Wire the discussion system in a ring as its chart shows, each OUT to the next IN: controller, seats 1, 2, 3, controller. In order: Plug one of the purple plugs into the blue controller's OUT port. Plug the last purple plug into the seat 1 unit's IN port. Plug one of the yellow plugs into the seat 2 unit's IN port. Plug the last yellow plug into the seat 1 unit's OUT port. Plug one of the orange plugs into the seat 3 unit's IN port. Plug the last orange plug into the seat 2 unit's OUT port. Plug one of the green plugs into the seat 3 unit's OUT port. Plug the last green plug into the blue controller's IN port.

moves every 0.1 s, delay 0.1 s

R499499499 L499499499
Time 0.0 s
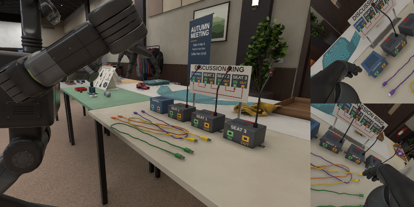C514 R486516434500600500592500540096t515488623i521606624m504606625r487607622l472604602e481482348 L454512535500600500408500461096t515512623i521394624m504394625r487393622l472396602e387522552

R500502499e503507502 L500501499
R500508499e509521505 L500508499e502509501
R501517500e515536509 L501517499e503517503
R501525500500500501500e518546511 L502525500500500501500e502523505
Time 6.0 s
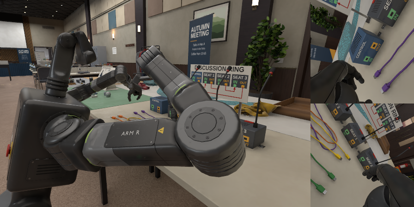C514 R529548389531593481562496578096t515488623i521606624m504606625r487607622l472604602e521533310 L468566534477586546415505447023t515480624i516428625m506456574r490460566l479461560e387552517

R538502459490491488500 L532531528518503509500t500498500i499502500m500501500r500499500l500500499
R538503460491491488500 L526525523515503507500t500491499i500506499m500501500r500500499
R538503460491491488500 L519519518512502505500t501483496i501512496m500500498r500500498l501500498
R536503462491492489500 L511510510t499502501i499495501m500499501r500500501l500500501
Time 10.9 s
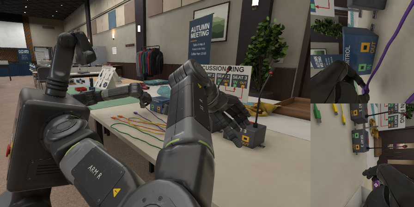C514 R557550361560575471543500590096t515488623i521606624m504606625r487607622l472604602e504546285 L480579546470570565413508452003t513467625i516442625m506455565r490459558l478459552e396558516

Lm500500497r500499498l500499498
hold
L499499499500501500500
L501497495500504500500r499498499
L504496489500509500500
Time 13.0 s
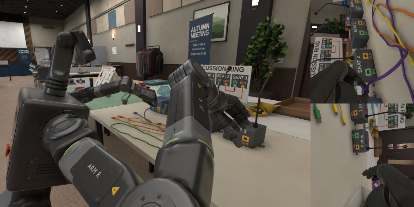C514 R557550361560575471543500590096t515488623i521606624m504606625r487607622l472604602e503546285 L499569511538570561411508546003t512466624i516442625m506455563r490457556l478458551e388554517

L528501451499515500500t505481494i503517493
L528502450499513500500t505484495i503515494m500499500
L528504450500510500500t504489497i501509497
L528504451500509500500t504490497e539501489
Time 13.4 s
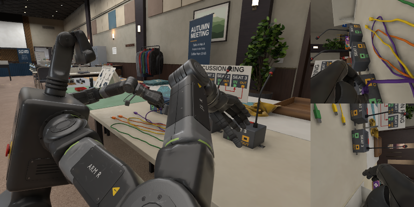C514 R557550361560575471543500590096t515488623i521606624m504606625r487607622l472604602e503546285 L510569493549571551423508563003t512466624i516442625m506455562r490457556l478458551e400555515

L528505450500508499500i501509497e540501486
L529505451500508499500e540501484
L531506456500508499500
L535508463500507500500
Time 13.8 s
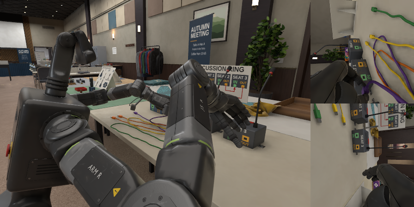C514 R557550361560575471543500590096t515488623i521606624m504606625r487607622l472604602e504546285 L523571471555570545431508572004t512467624i516442625m506455562r490457556l478458551e419556508

L537510479500505500500t504488497i502510497
L537512493500504499500t504486496i502512496
L534513509t504484495i502514495
L531513517t503483495i502517494
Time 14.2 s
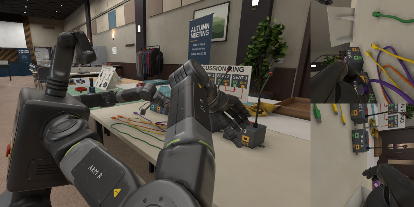C514 R557550361560575471543500590096t515488623i521606624m504606625r487607622l472604602e504546285 L535575464557570542436507576004t513466624i516441626m506455563r490457556l478458551e428557503

L526510519t504481494i503518493
L519508516t504479493i504520492
L511503509
L504501505
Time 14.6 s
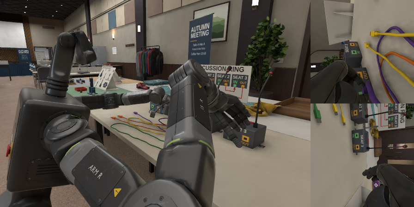C514 R557550361560575471543500590096t515488623i521606624m504606625r487607622l472604602e504546285 L547580470558570541436508577002t512465624i519442626m506455563r490457556l478458551e434559499

Lt505486495i498515494
Lt507492498i497509496
hold
Lt507489497i500508497
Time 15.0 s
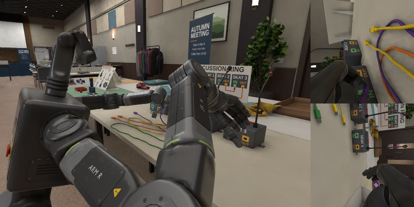C514 R557550361560575471543500590096t515488623i521606624m504606625r487607622l472604602e504546285 L547580471558570541436508577004t512467625i517442625m506455563r490457556l478458551e434559498

Lt504489497
hold
hold
hold
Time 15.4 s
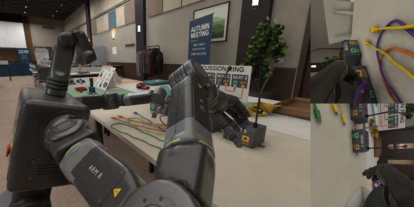C514 R557550361560575471543500590096t515488623i521606624m504606625r487607622l472604602e504546285 L547580471558570541436508577004t515467625i516442625m506455563r490457556l478458551e434559498

hold
Lt501489497
hold
hold
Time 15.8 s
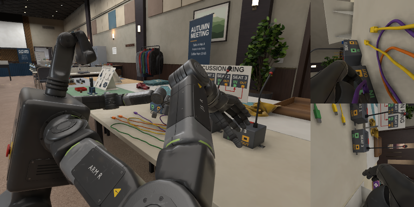C514 R557550361560575471543500590096t515488623i521606624m504606625r487607622l472604602e504546285 L547580471558570541436508577004t515467625i516442625m506455563r490457556l478458551e434559498

hold
hold
hold
hold
L498498499501501498500
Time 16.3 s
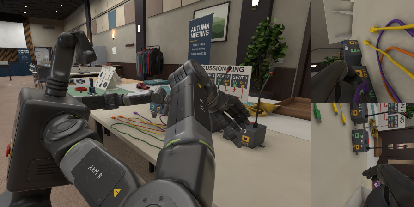C514 R557550361560575471543500590096t515488623i521606624m504606625r487607622l472604602e504546285 L547580471558570541436508577004t514467625i516442625m506455563r490457556l478458551e434559498

L498499499503501495500
L497499499504501493500
L497500499505501493500t500489497i501510497
L497499498505501494500e496503502
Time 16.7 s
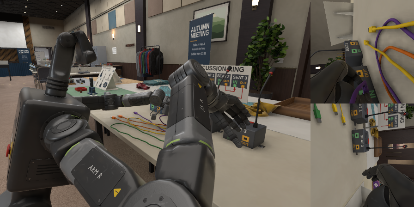C514 R557550361560575471543500590096t515488623i521606624m504606625r487607622l472604602e504546285 L547580471564564543438509578004t514467625i516441625m506455563r490457556l478458551e432561500

L497499498504501495500
L498498499502500496500
hold
hold
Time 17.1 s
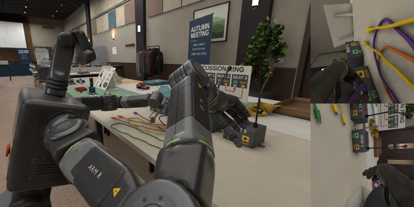C514 R557550361560575471543500590096t515488623i521606624m504606625r487607622l472604602e504546285 L547580470567559545439509579004t512466624i516441626m506455563r490457556l478458551e431562500

hold
hold
hold
L499499500499501498500
